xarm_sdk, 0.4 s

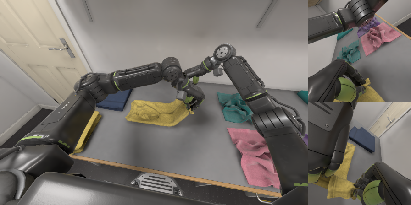R 561 -106 967, 0 -3 -100, 18 98 -3, 0, tips 14 36 124, 22 49 125, 3 48 126, -12 47 122, -28 49 109. L 421 -113 969, 0 -5 -100, -18 98 -5, 1, tips 15 -38 124, 22 -54 126, 5 -53 126, -13 -48 122, -28 -49 109. Base. Head 9 49. Camera 101 11 1347, 65 10 -75, 15 -99 0
right.set_servo_cartesian([561.0, -105.7, 967.3, -178.2, 0.5, 169.8])
right.set_gripper_position(0)
right.move_thumb(14.5, 36.1, 123.9)
right.move_index(21.8, 49.3, 125.4)
right.move_middle(3.2, 47.7, 125.7)
right.move_ring(-12.1, 46.8, 121.9)
right.move_little(-28.0, 49.4, 109.2)
left.set_servo_cartesian([421.2, -113.1, 968.6, -177.3, -0.7, -169.9])
left.set_gripper_position(5)
left.move_thumb(14.9, -37.7, 124.2)
left.move_index(21.8, -53.5, 126.1)
left.move_middle(5.4, -53.1, 125.6)
left.move_ring(-12.8, -47.8, 122.5)
left.move_little(-27.9, -48.7, 109.1)
base.move(0.0, 0.0, 0.0)
head.move(8.6, 48.7)

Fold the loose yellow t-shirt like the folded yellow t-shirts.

right.set_servo_cartesian([559.5, -70.6, 983.6, -176.3, 0.6, 169.7])
right.move_thumb(21.5, 79.9, 98.1)
right.move_index(17.3, 22.9, 110.9)
right.move_middle(4.9, 35.1, 117.8)
right.move_ring(-12.0, 47.5, 121.9)
right.move_little(-27.9, 49.3, 109.2)
left.set_servo_cartesian([420.0, -77.7, 985.3, -175.4, -1.1, -169.8])
left.set_gripper_position(0)
left.move_thumb(21.2, -81.4, 97.5)
left.move_index(18.2, -26.8, 112.0)
left.move_middle(5.0, -40.0, 117.7)
left.move_ring(-12.5, -46.6, 122.0)
left.move_little(-27.7, -49.5, 109.0)
base.move(-0.1, 0.1, 0.0)
head.move(8.8, 48.6)
